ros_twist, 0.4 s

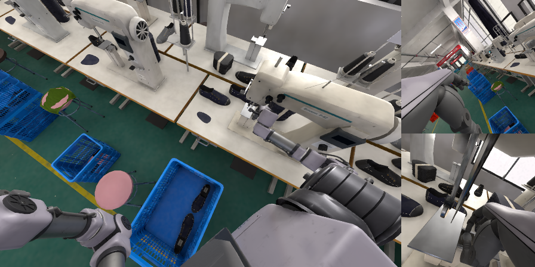R 352 -557 173, 18 3 -98, 31 -95 3, 8, tips 15 29 109, 22 59 110, 5 45 62, -12 43 56, -28 40 51. L 494 370 575, 41 22 -88, -83 -30 -46, 96, tips 15 12 123, 26 -105 124, 5 -106 125, -16 -106 122, -40 -102 103. Base. Head -35 69. Camera 206 -32 925, 30 -21 -93, -57 -82 0

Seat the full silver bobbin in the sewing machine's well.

right_twist: {linear: {x: 0.001, y: 0.000, z: 0.006}, angular: {x: 0.00, y: 0.00, z: 0.00}}
right_gripper: {position: 0.000}
right_thumb: {thumb_x: 0.002, thumb_y: 0.001, thumb_z: 0.001}
right_index: {index_x: 0.000, index_y: 0.000, index_z: 0.000}
right_middle: {middle_x: 0.000, middle_y: 0.000, middle_z: 0.000}
right_ring: {ring_x: 0.000, ring_y: 0.000, ring_z: 0.000}
right_little: {little_x: 0.000, little_y: 0.000, little_z: 0.000}
left_twist: {linear: {x: 0.000, y: 0.000, z: 0.000}, angular: {x: 0.00, y: 0.00, z: 0.00}}
left_gripper: {position: 0.096}
left_thumb: {thumb_x: 0.000, thumb_y: 0.000, thumb_z: 0.000}
left_index: {index_x: 0.000, index_y: 0.000, index_z: 0.000}
left_middle: {middle_x: 0.000, middle_y: 0.000, middle_z: 0.000}
left_ring: {ring_x: 0.000, ring_y: 0.000, ring_z: 0.000}
left_little: {little_x: 0.000, little_y: 0.000, little_z: 0.000}
cmd_vel: {linear: {x: 0.000, y: 0.000}, angular: {z: 0.000}}
head: {pan: 0.00, tilt: 0.00}
